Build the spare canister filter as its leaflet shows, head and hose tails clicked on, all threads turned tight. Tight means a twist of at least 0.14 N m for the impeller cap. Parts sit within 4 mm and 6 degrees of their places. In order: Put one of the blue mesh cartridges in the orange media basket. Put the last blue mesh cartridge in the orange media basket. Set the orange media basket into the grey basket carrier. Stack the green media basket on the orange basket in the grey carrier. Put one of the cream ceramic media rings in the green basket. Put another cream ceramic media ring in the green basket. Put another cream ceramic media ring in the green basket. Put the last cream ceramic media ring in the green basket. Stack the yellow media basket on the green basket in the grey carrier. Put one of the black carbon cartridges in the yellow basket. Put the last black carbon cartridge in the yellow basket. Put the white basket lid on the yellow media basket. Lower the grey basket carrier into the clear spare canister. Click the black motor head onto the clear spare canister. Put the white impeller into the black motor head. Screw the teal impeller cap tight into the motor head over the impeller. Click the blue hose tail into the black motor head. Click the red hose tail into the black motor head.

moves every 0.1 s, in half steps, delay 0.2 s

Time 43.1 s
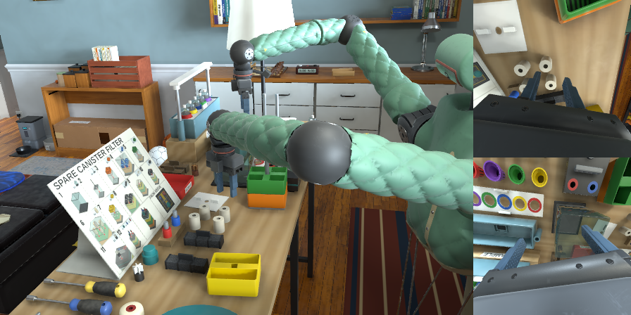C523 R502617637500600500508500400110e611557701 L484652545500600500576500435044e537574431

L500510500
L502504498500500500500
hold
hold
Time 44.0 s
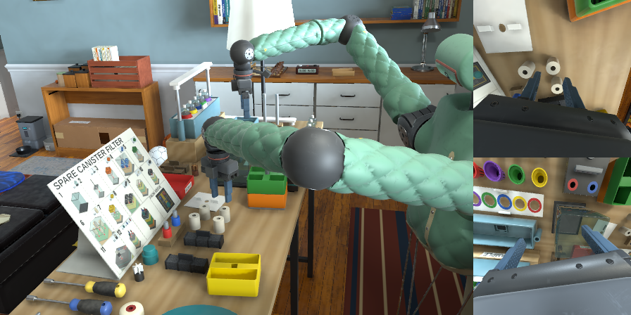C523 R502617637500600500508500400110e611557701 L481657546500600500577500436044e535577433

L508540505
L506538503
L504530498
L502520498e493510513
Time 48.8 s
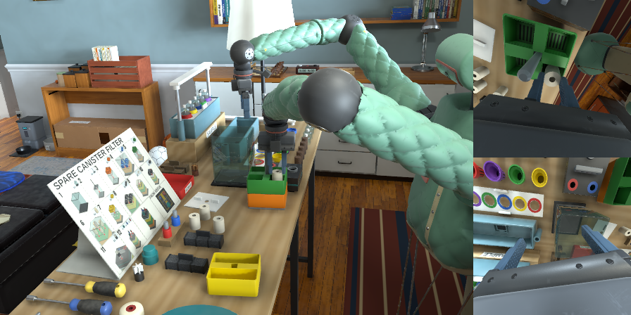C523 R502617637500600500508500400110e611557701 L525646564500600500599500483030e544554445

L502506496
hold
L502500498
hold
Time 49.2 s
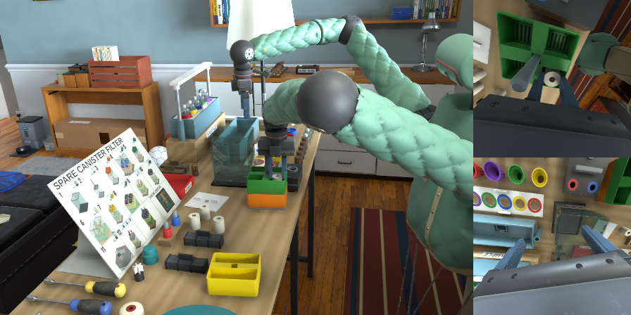C523 R502617637500600500508500400110e611557701 L524650564500600500599500483030e543555445

L502500498500500500514
hold
hold
hold
hold
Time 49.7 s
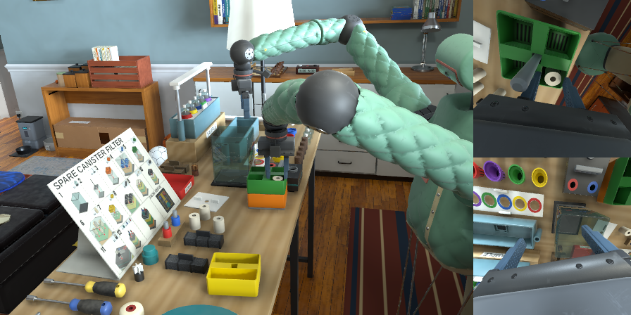C523 R502617637500600500508500400110e611557701 L524650564500600500599500483044e543555445

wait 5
L500486496500498500500
L493470491500496500500
L474466477502488500500
L453470461502480500500
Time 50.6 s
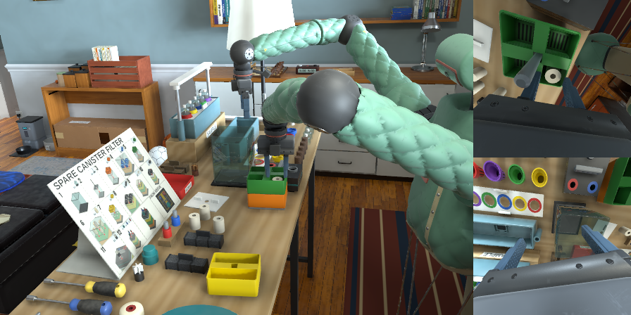C523 R502617637500600500508500400110e611557701 L524647564500600500599500484044e543555445

L435482448500476500500e504502474
L421494440500472500500
L417506438500470502500
L418514436500468502500
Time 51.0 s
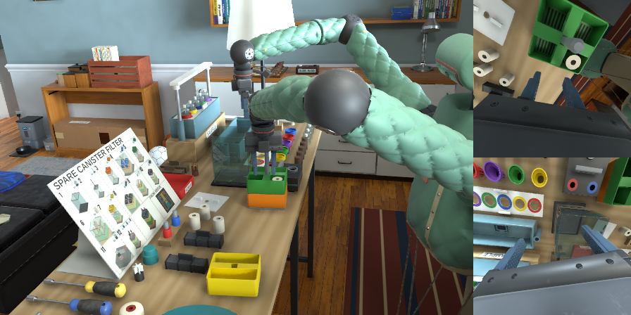C523 R502617636500600500508500400110e611556701 L512642555500600500600500499044e546553438

L421520438500470500500e492522483
L419524438500472500500e489524489
L427530443500476502500
L436536450500482502500
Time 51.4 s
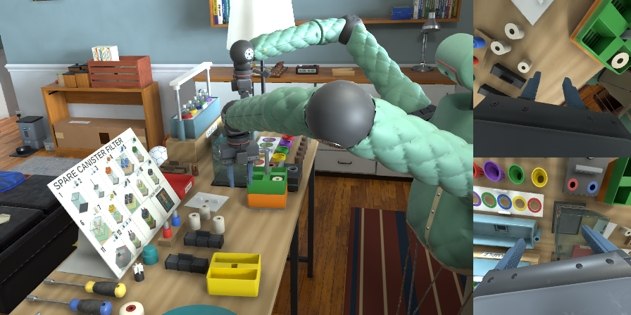C523 R502617637500600500508500400110e611557701 L493645542500600500597499522044e546557431

L451538461500488502500
L466536473500494500500
L483528484
L495520491
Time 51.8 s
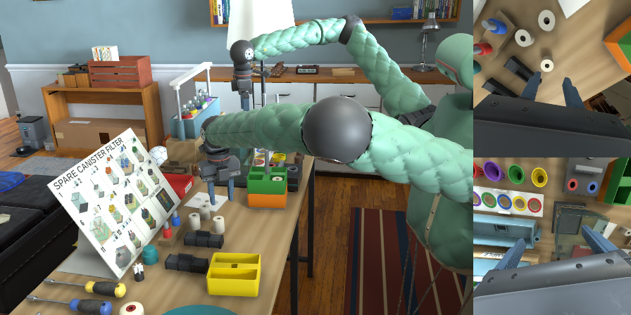C523 R502617636500600500508500400110e611557701 L481653532500600500594500534044e544562427

L500510496500500502500
L502502498
hold
hold
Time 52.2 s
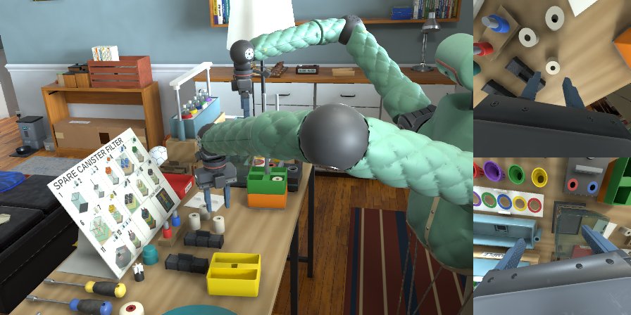C523 R502617637500600500508500400110e612557701 L479656531500600500594500535044e543565426

hold
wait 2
L502516502
L499532506
L499542506e481520526
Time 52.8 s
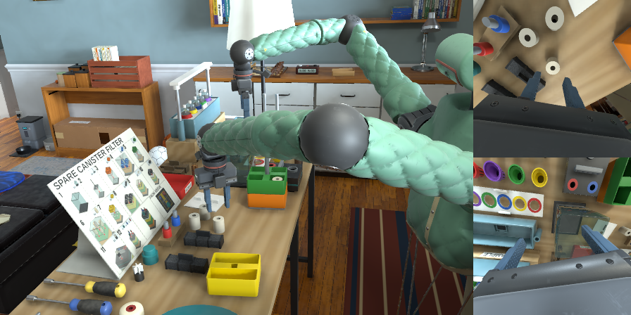C523 R502617636500600500508500400110e611557701 L479657531500600500594500535044e543565427

L500540502e484520523
L502530502500500500500
L502520498
hold
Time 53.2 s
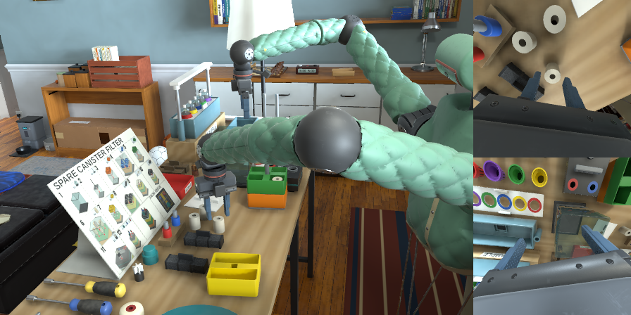C523 R502618637500600500508500400110e611557701 L478665532500600500594500535044e540568429

hold
L504500498
hold
hold
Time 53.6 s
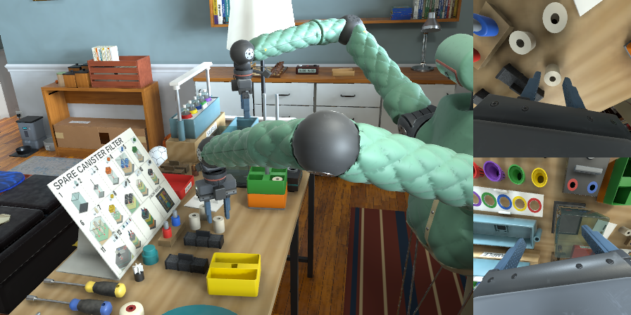C523 R502617636500600500508500400110e611557701 L478667532500600500594500535044e540569429

hold
L502502498500500500484
hold
L502500498
hold
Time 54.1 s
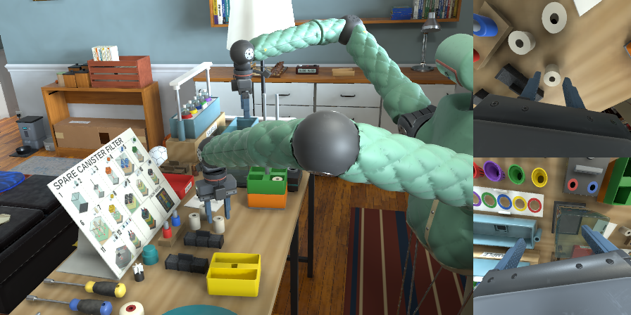C523 R502617637500600500508500400110e611557701 L478667532500600500594500535044e540569429

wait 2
L502492498
L502476498
L502454498
L502432498
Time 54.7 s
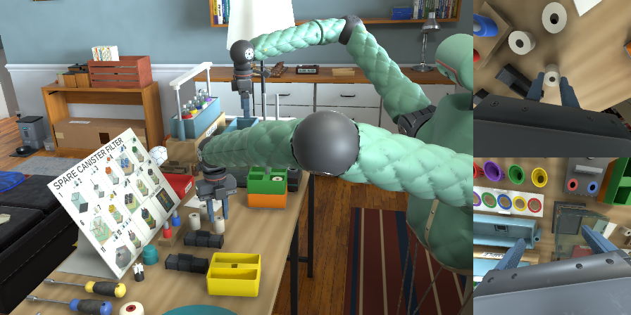C523 R502617637500600500508500400110e611557701 L478666532500600500594500535032e540569429

L510418505500496500500
L519412514500488500500e516456520
L532412525500480500500
L543418536500472500500
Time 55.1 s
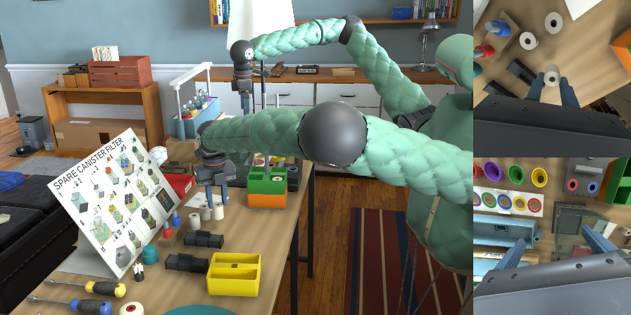C523 R502617636500600500508500400110e612557701 L479653533500600500593500536032e543563428

L550428543500468500500
L552438545500466500500
L552444547500464500500
L554450547500464500500e519454550
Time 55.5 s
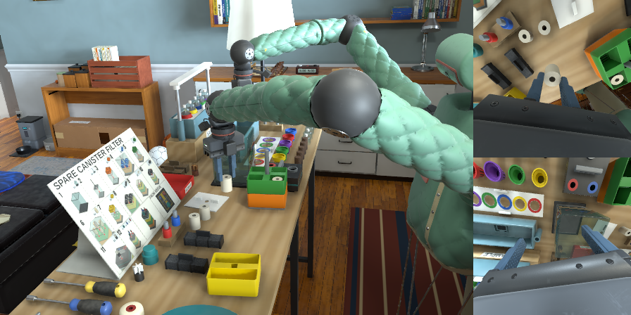C523 R502617637500600500508500400110e611557701 L487635541500600500585500553032e549551433

L556454547500464500500e521456550
L556460547500466500500e519460550
L558464550502466500500e519464550
L558468550502466500500e519466552
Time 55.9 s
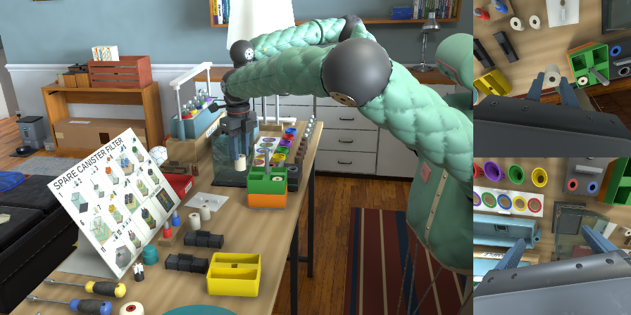C523 R502617637500600500508500400110e611557701 L498623551500600500567501574032e555539441

L560472550500464500500e521466556
L559476552500464500500e523468558
L559486554500466500500e522472560
L563496556500466500500e520474564
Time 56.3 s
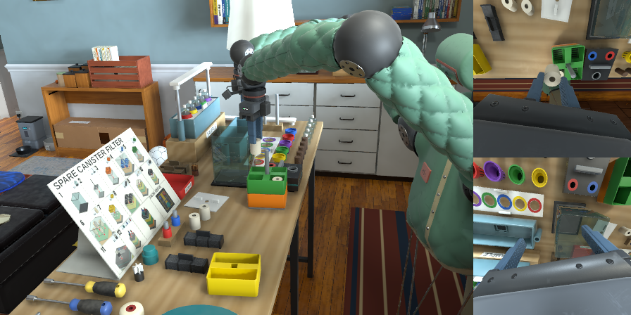C523 R502617637500600500508500400110e611556701 L510616563500600500545500589032e562529451

L559512552500472500500e514480562
L550530541502480500500e503494555
L536550527502488500500e490508545
L517566512e477520536
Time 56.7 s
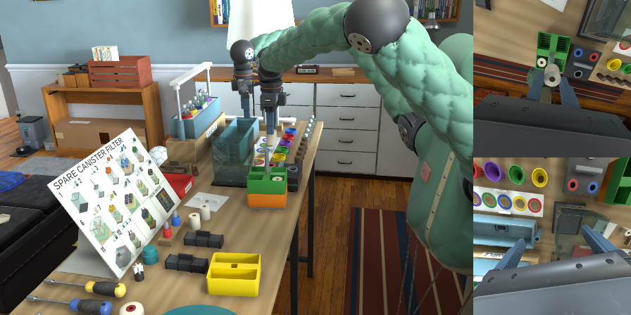C523 R502617637500600500508500400110e611556701 L523615575499600499522501598032e568522462

L508572503e471526529
L504560498e474524524
L504546498e478522520
L504528498e482518516
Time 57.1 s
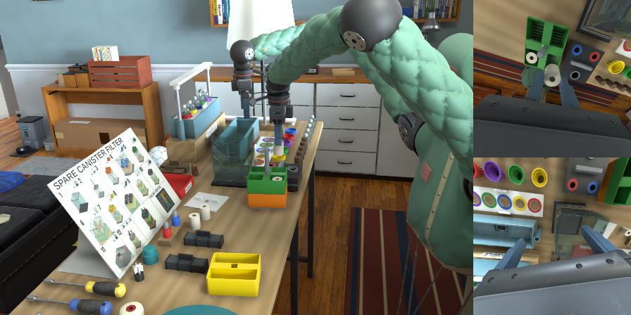C523 R502617636500600500508500400110e611556700 L527628580500600500516500599032e566523469

L504514498e487514513
Le489510511
hold
hold
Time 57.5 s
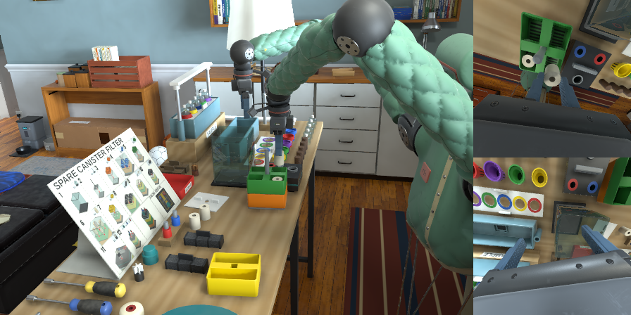C523 R502617637500600500508500400110e611556701 L528635580499600500517500599032e564525471

hold
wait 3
L502514498
L500526498
L500528498
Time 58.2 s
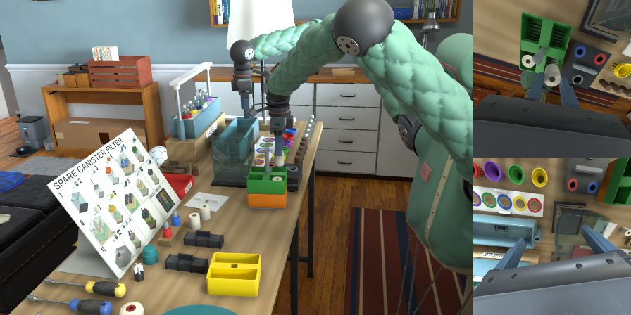C523 R502617637500600500508500400110e611556700 L528635580499600500517500599032e564525471

L502526498
L502530498
L502532498
L504532498
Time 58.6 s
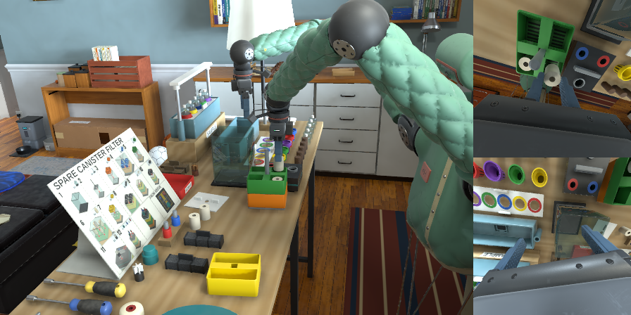C523 R502617637500600500508500400110e611556700 L527641580500600500517500599032e562527472

L504530498
L502524498
L500514498
L502506496
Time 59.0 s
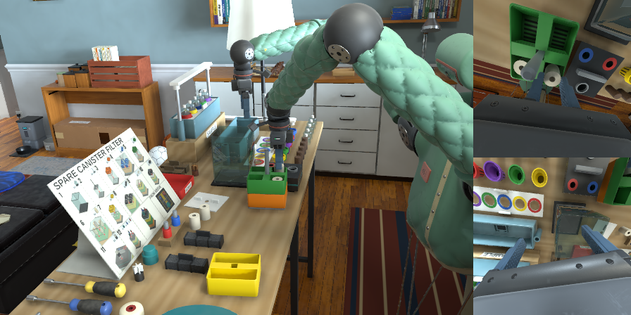C523 R502617637500600500508500400110e611556700 L528648580500600500517500599032e560530474

hold
hold
L502500498
L502500498500500500512
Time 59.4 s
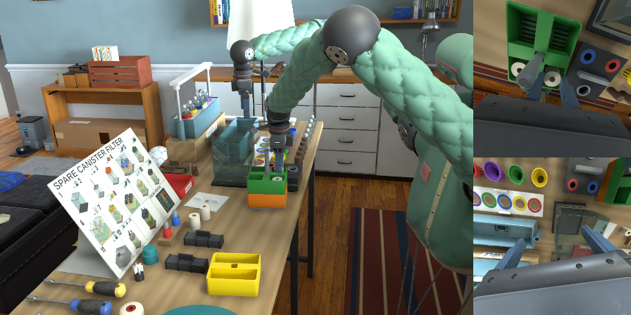C523 R502617637500600500508500400110e611556700 L527650580499600500517500599032e560530475

hold
hold
hold
hold
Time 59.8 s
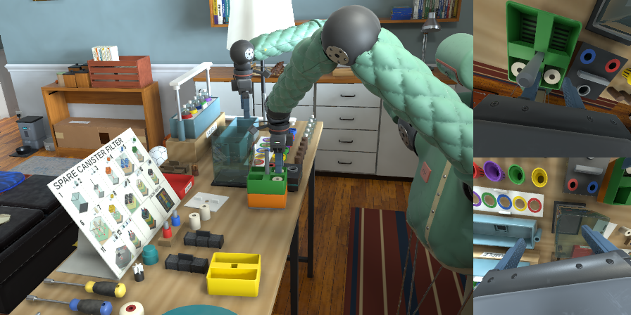C523 R502617637500600500508500400110e611556700 L527650580500600500517500599044e560530475

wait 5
L502484498
L502466498
L502444498
L502428498e513486489
L502422498e515486489
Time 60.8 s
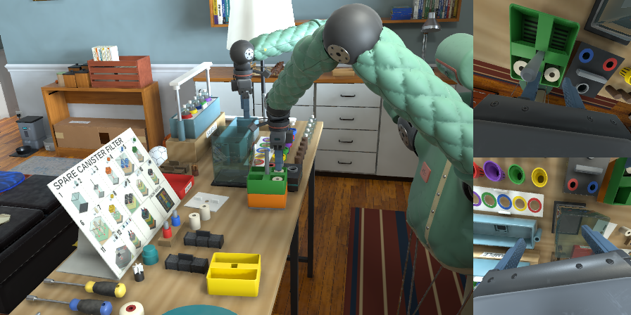C523 R502617637500600500508500400110e611556700 L527646580500600500517500599044e561529473

L496426496e511490489
L481444488500494498500e503498492
L462460480500488498500
L441482470500482500500
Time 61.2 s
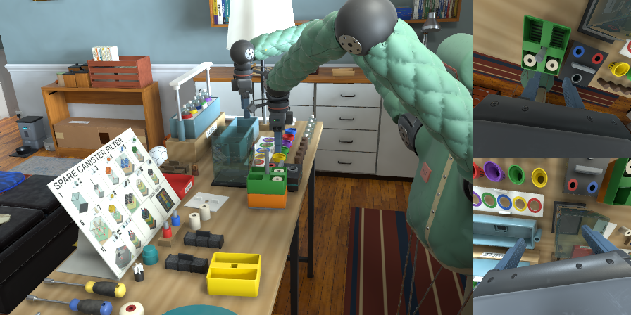C523 R502617637500600500508500400110e611556701 L527630579499600500517500599044e566524469

L421498462500476500500
L414514458500474500500
L414524458500474502500
L416532458500476502500
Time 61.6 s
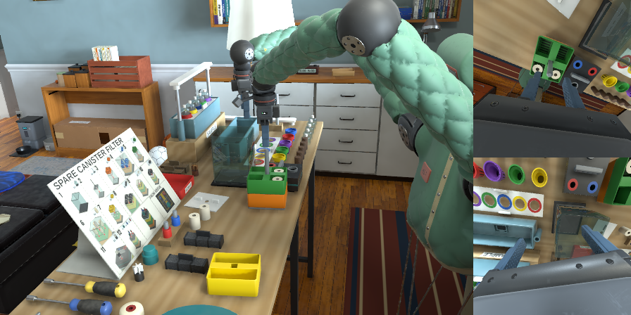C523 R502617637500600500508500400110e611556700 L514624574500600500504500600044e565525465

L417536460500476502500e465536511
L419542460500478502500e462540515
L423546463500480500500e460544514
L423554463500480500500
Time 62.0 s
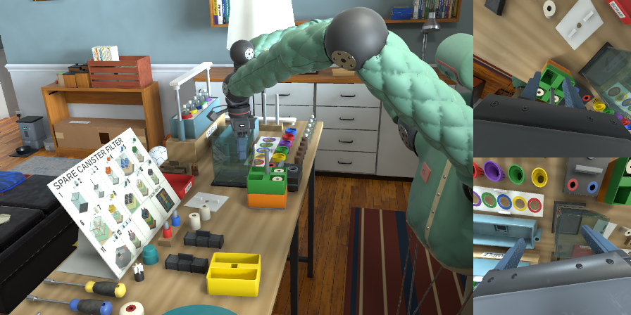C523 R502617637500600500508500400110e611556701 L495631565500600500484500599044e559531464

L427556465500482502500
L437558468500486502500e453560506
L448556473500490502500e447572491
L464552479500494502500e454566494
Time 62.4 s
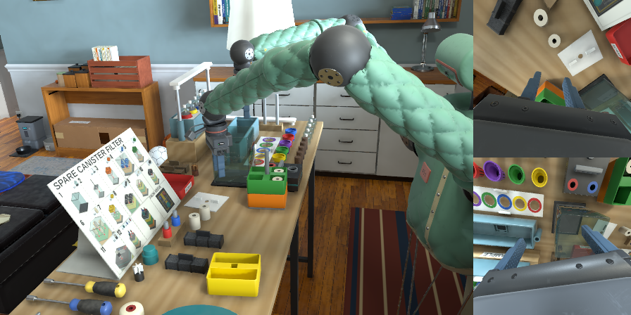C523 R502617637500600500508500400110e611556701 L477642557500600500470500595044e552539465

L479546486
L493532493
L500518498
L502508498
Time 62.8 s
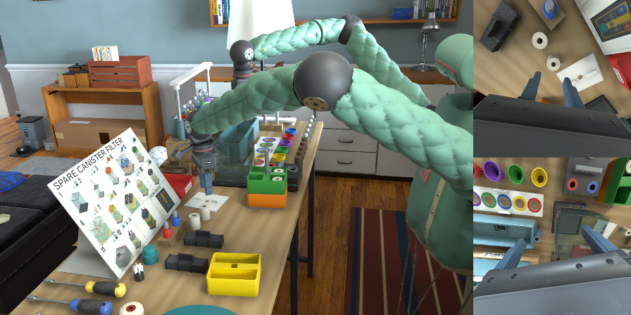C523 R502617636500600500508500400110e611557701 L468654553500600500465500594044e544550462

hold
hold
hold
hold
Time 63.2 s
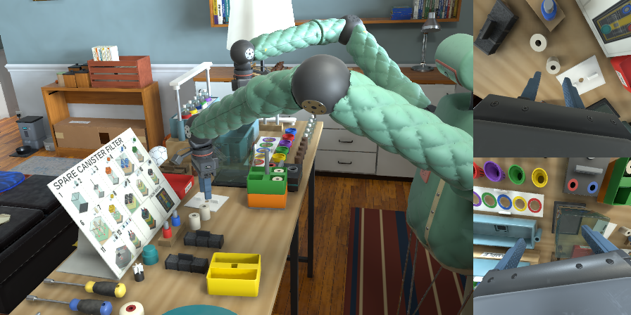C523 R502617637500600500508500400110e611557701 L468656553500600500465500594044e543551462

hold
L498516498
L494532497
L494542495e470550503
